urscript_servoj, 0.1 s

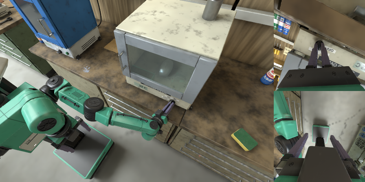R joints 141 4 -96 76 140 -100 73, 387 57 1093, 0 0 -100, 0 -100 0, 80. L joints 91 -7 116 30 -17 61 -52, 619 474 901, 13 97 -20, -86 1 -50, 10. Torso joints 638. Camera 668 69 1619, -32 45 -83, 86 51 -5
servoj([2.4563, 0.0686, -1.6808, 1.3215, 2.4390, -1.7441, 1.2821]) # right
rq_move(0) # right
servoj([1.5871, -0.1251, 2.0318, 0.5155, -0.2984, 1.0679, -0.9011]) # left
rq_move(223) # left
set_torso([0.638])

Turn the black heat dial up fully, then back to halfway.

servoj([2.4546, 0.0649, -1.6811, 1.3163, 2.4380, -1.7454, 1.2808]) # right
servoj([1.5837, -0.1343, 2.0122, 0.5365, -0.2788, 1.0453, -0.7349]) # left
rq_move(158) # left
